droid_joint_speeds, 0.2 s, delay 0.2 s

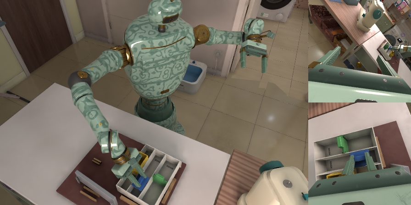R joints -53 131 48 70 -63 53 -46, 677 -371 83, 45 31 -84, 56 -83 0, 31. L joints 50 72 0 131 113 -87 -113, 483 289 264, 73 -44 -53, -29 -89 35, 110. Torso joints 245. Base. Camera 1062 -475 921, -63 28 -72, 42 91 -2

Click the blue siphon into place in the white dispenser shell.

[0.04, -0.01, -0.01, 0.02, -0.01, 0.02, 0.01, 0.57, -0.02, 0.00, 0.02, 0.00, 0.00, 0.00, 0.00, 0.00, 0.000, 0.000, 0.000, 0.00]
